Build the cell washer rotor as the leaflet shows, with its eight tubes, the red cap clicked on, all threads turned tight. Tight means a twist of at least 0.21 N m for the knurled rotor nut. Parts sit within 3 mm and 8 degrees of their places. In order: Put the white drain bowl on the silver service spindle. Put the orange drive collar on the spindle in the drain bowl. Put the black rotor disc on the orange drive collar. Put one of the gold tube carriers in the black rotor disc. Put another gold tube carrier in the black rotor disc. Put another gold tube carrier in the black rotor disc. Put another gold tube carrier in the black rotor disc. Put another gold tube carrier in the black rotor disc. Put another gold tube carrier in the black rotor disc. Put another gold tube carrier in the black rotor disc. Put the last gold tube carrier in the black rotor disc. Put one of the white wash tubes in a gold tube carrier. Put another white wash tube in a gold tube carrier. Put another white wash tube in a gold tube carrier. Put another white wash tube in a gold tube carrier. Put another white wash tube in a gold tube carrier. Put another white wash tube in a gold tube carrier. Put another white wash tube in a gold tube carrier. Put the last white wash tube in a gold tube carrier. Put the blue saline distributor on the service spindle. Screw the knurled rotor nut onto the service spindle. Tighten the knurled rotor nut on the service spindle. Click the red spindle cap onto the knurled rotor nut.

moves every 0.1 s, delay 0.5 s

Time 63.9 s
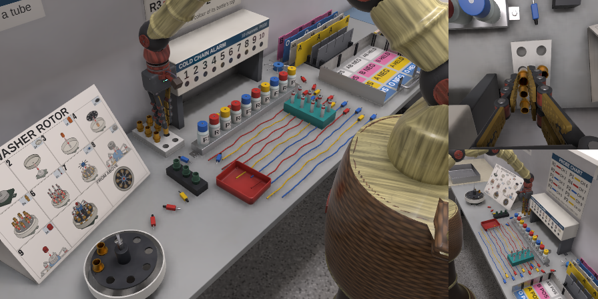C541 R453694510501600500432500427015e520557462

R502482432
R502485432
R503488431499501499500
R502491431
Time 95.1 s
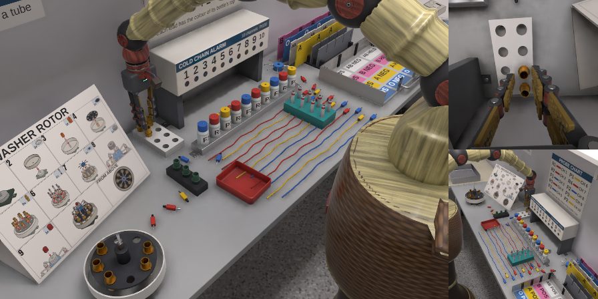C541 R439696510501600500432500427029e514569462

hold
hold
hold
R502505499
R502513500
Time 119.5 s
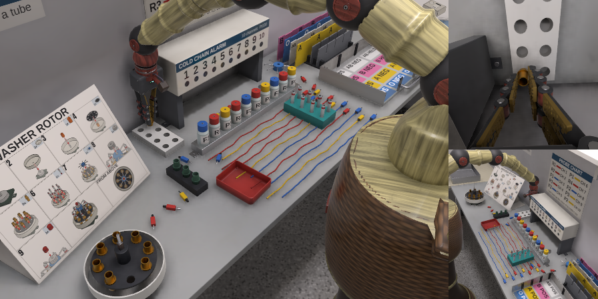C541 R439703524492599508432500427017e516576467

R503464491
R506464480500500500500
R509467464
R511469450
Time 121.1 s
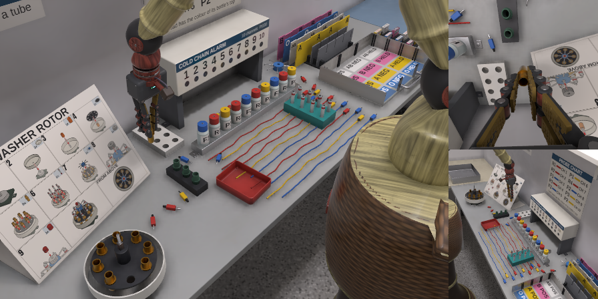C541 R449676472492599509431501427015e525533437

R509496436
R508497436
R506498436
R505499436498501499500
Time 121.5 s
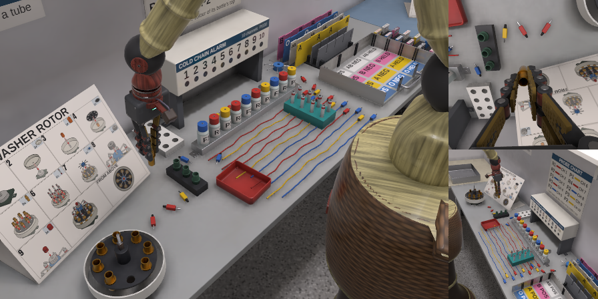C541 R454673446492599509431501428015e528525423

R502500435
R500502436
R495506440
R490508446
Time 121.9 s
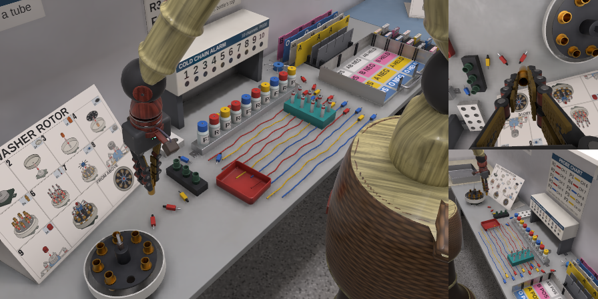C541 R457672419492599510430501429015e530522408

R486508460
R485508475499500501500
R486506488
R490505495
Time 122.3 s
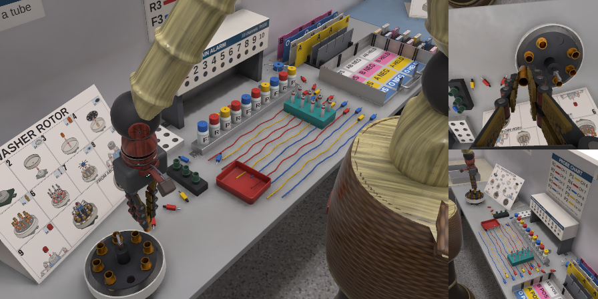C541 R458673392493599509429501430015e530523395

R495503499
R499502500
R501500500
hold
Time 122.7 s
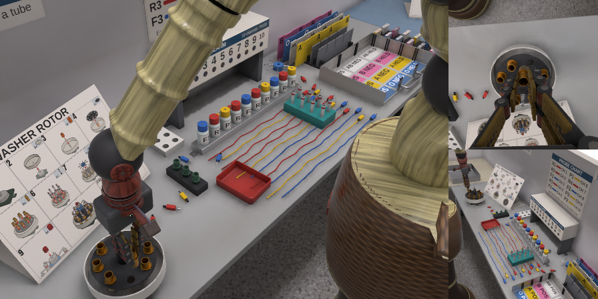C541 R453677375493599509429501429015e525528385

hold
hold
hold
R501498501
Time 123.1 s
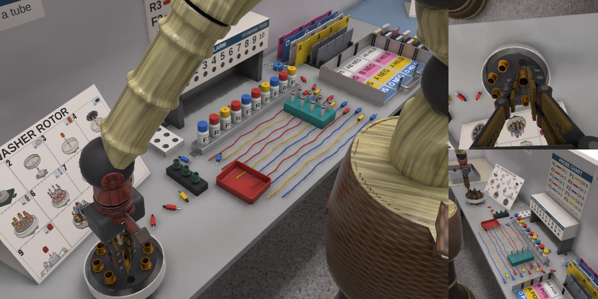C541 R450679373492599508429501429015e523531384

R501498503
hold
hold
R502498501
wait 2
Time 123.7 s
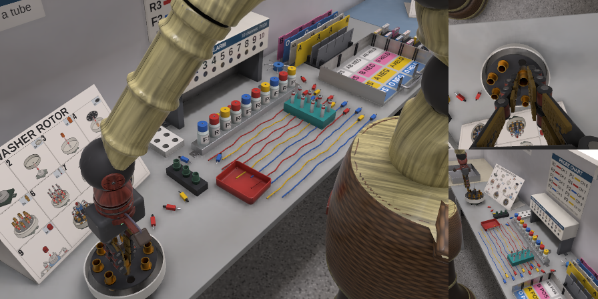C541 R450680373492599508429501429015e523531384

R503506500
R504515499
R504518499
R503513499500499500500
R503506500500492500500
R502501500500484501500
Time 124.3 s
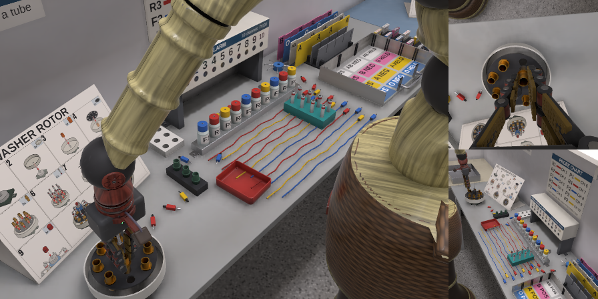C541 R450680374492599508429501429015e523531385

R501499501500480501500
R502499501500480500500
R501499501499480500500
R501500501500481500500
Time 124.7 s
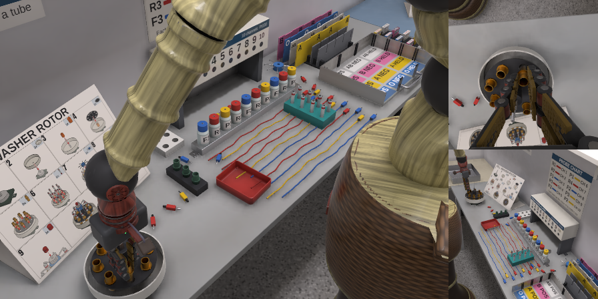C541 R451686373493599509429501429015e521535384

R501500502500481500500
R502500501500481500500
R502499501500488500500
hold
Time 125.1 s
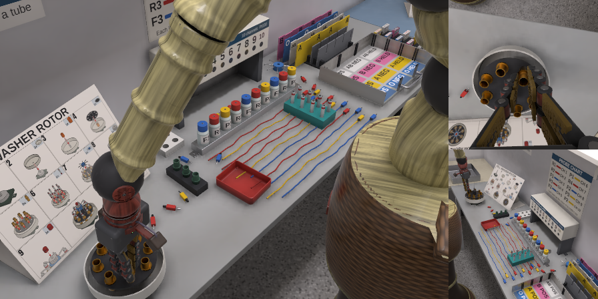C541 R451687373490599506450501414015e521535384

hold
R501505500
R500511499
R501513500
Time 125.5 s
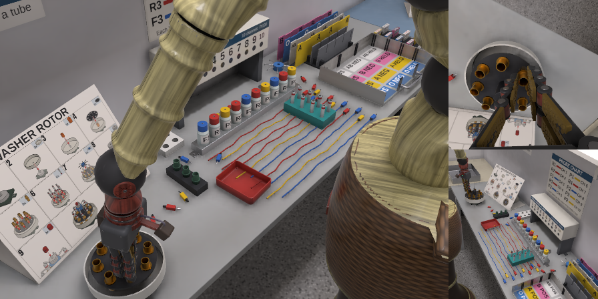C541 R451688373489599503475500403015e520535386

R501508500500499501510
R502503500499499501508
Re490502498
R502499501
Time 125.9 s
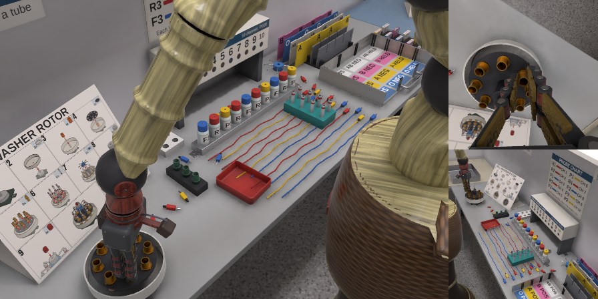C541 R451688373489599503479500402015e520535386

R501499501
hold
R501496501
R504486503
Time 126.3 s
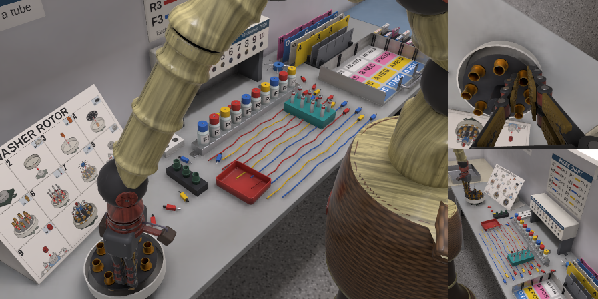C541 R451693373489599502480500402015e518538385

R508476508
R519476522500501500500
R532484538
R540491549500502499500
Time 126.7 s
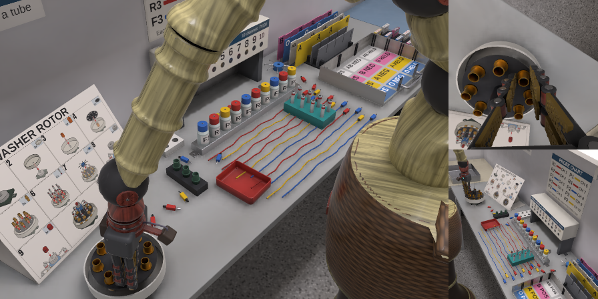C541 R451694373489599502480500402023e517538385

R542493552500504499500
R543495552500505498500
R543495551501505498500
R543496551501505498500
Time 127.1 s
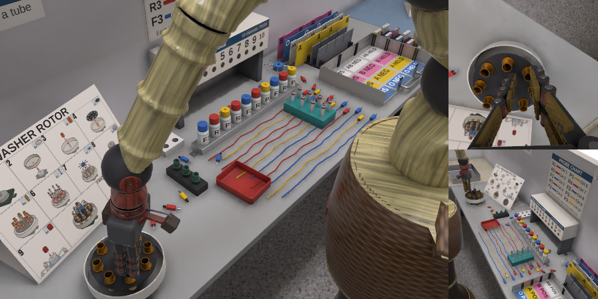C541 R454687377489599502479500402023e522531388

R544496552501505498500
R544497553500506498500
R543497553500506498500
R544498553500506498500
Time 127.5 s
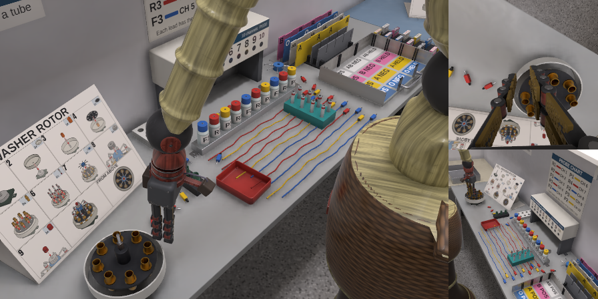C541 R471684398490599502475499403023e529523400

R544499553501507498500
R544498553501507498500
R544498553501507498500
R543498553500507498500
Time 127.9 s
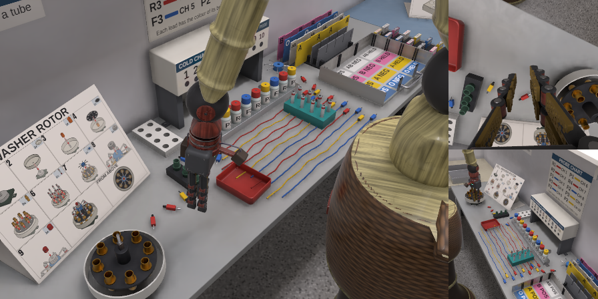C541 R488683419492600502468499405023e537518412

R544499553500507498500
R544499554501507498500
R544500553501507497500
R544500553500507497500
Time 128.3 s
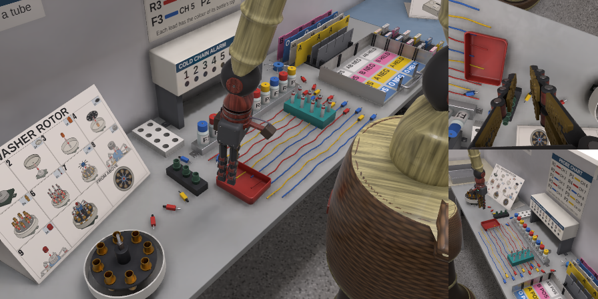C541 R506683440494600502459499409023e545516426

R544500553500507498500
R544500553501506498500
R544500552501506498500
R543501553501506497500
